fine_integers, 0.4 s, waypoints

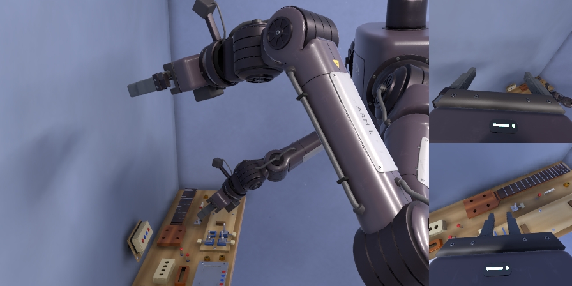R 512 -338 926, 69 -23 -69, -33 -95 0, 27. L 473 194 1429, 80 -53 -29, -54 -84 5, 110. Base. Camera 260 1003 1592, 15 -94 -31, -99 -15 -3
51171,-33839,92612,27398,-4611,11740,2677,47255,19432,142851,21860,-5971,15931,11000,0,0,0

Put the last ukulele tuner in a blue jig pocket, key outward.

51908,-36419,92382,24025,-10649,10342,2977,47331,19484,142819,21850,-5976,15947,11000,-5,-1,3
